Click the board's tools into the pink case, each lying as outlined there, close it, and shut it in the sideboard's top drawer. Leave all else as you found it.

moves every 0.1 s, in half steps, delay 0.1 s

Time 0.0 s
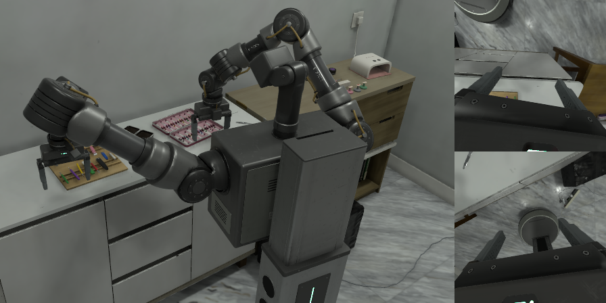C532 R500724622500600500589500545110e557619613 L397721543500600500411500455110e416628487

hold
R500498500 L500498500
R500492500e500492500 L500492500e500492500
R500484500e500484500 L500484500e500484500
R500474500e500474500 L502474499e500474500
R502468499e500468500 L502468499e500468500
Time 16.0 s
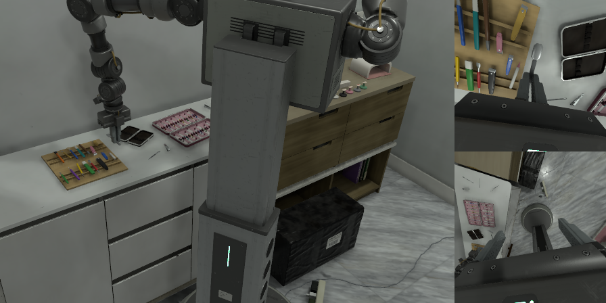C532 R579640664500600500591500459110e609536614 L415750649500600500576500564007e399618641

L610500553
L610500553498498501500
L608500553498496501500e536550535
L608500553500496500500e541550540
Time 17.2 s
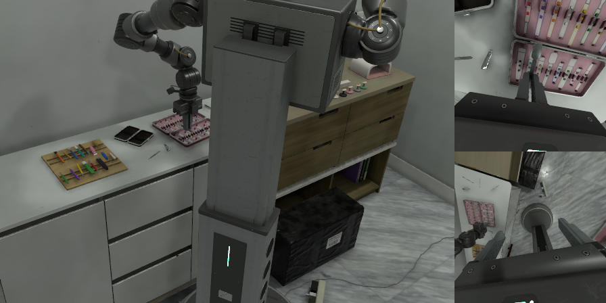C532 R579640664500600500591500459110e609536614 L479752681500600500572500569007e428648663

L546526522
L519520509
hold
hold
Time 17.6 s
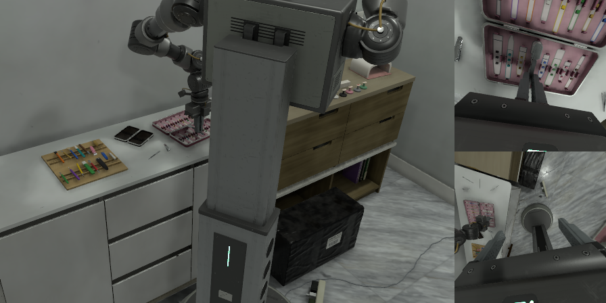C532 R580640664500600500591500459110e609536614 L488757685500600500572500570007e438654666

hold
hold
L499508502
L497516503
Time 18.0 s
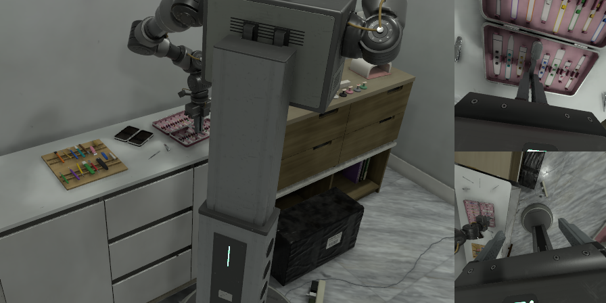C532 R579640664500600500591500459110e609536614 L488757685500600500572500570007e438654666

L498518501
L500514500
L500510500
L500506500501500502510
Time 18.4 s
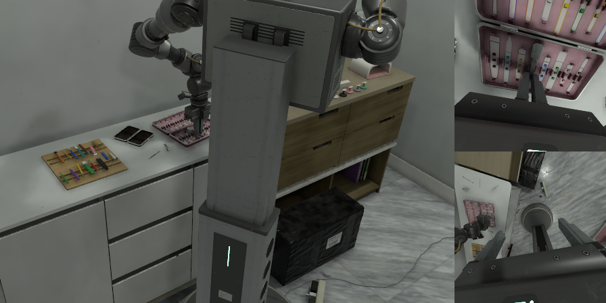C532 R579640664500600500591500459110e609536614 L487760685500600500572500570007e439656666

L500502500501500502505
L500502500500500500500
hold
L500496500
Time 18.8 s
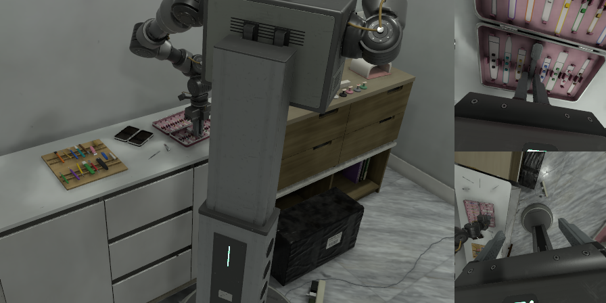C532 R580640664500600500591500459110e609536614 L487761686500600500572500570012e440656666

L500488500
L498480501
L492484507
L486494515
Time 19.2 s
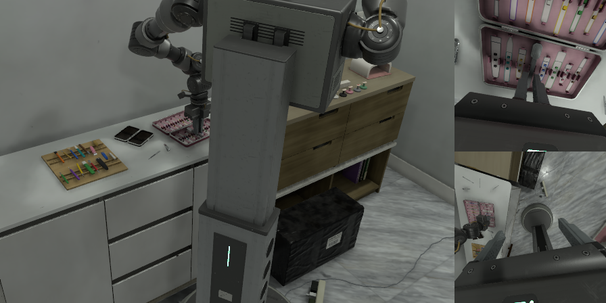C532 R579640664500600500591500459110e609536614 L487758686500600500572500570012e439655666

L489500514
hold
hold
L500500500500500500488
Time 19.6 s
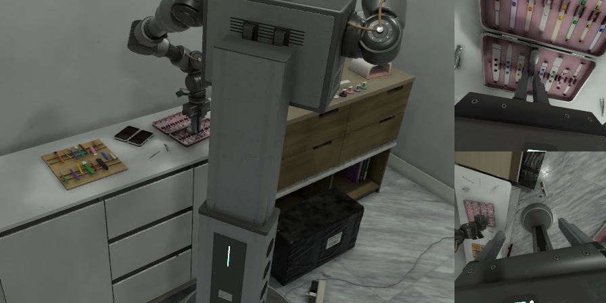C532 R579640664500600500591500459110e609536614 L485758688500600500572500570012e438654666

hold
hold
hold
hold
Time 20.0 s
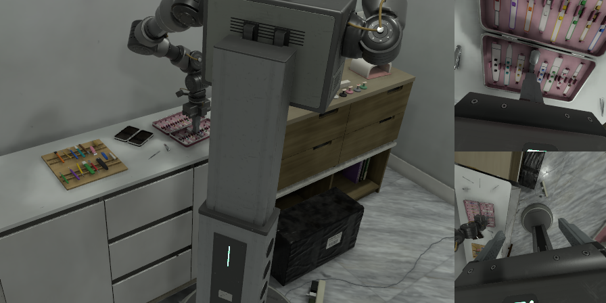C532 R579640664500600500591500459110e609536614 L485758688500600500572500570000e438654666

L499506498
L499512498
L499520498
L500520500
L500520500
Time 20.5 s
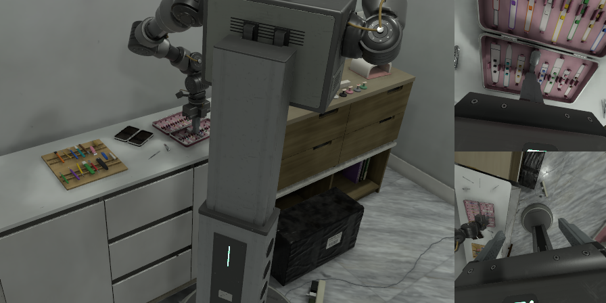C532 R579640663500600500591500459110e609536614 L485759688500600500572500570000e439655666

hold
L500520500
hold
hold
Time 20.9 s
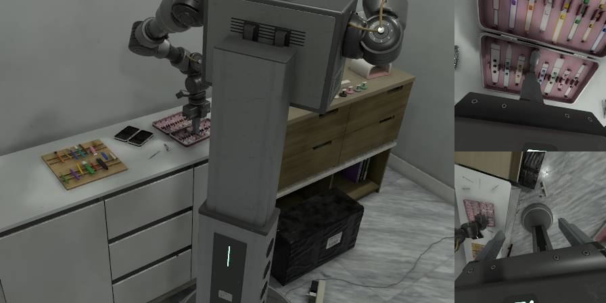C532 R580640663500600500591500459110e609536614 L485759688500600500572500570000e439655666

L500506500
L495492497
L473472487
L444454475500502500514
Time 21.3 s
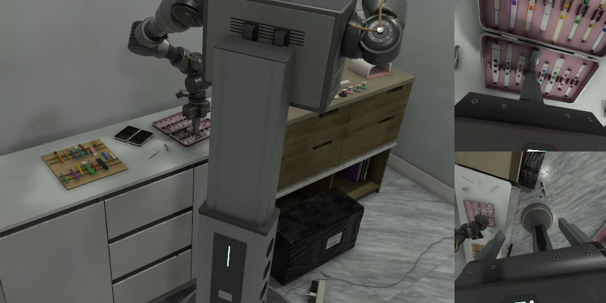C532 R579640664500600500591500459110e609536614 L484759687500600500572500570000e438655666

L419454460500504500500
L404464452500504500500
L393478449500504500500
L391486451500504500500
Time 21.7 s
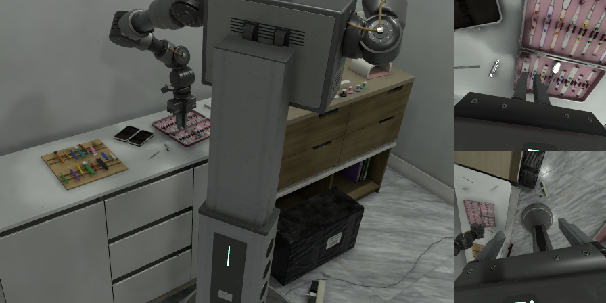C532 R579640663500600500591500459110e609536614 L468750679500600500573500568014e424646661

L391494449500504500500
L393498451499504498500
L390500447500504500500
L393498449500504500500
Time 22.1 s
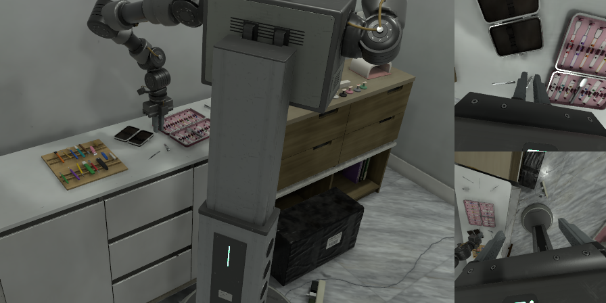C532 R579640664500600500591500459110e609536614 L446750669500600500575500566014e410634652

L392498447500504500500
L393500451499504498500
L391500449500504500500
L391500449500504500500
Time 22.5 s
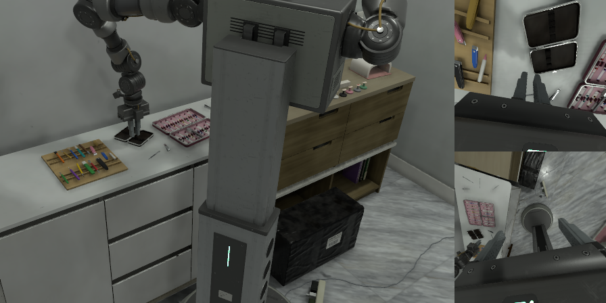C532 R579640663500600500591500459110e609536614 L425749659500600500577500564014e402624645

L393500449500504500500
L392500447500504500500
L393502449500504500500
L393506449500504500500
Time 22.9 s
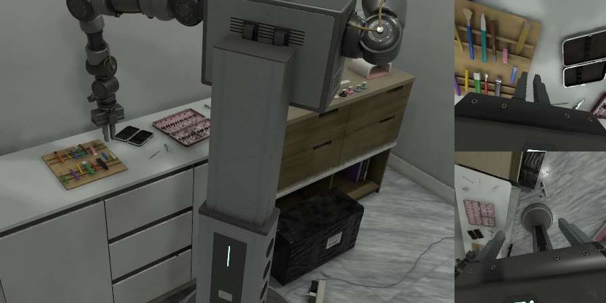C532 R579640663500600500591500459110e609536614 L403750648500600500579500562014e399618641

L400510453
L410514456500504500500
L437518471
L468520484
